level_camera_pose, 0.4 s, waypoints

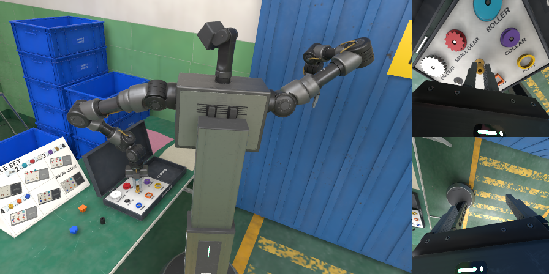R 577 545 1387, 0 100 0, 100 0 2, 110. L -284 973 1129, 0 100 0, 99 0 16, 17. Base. Camera 1845, 4 50 87, 100 -8 0
R644636597500600500600500502110 L429743532500600500599500516017 B500500500

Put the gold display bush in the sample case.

L429745532500600500599500516000
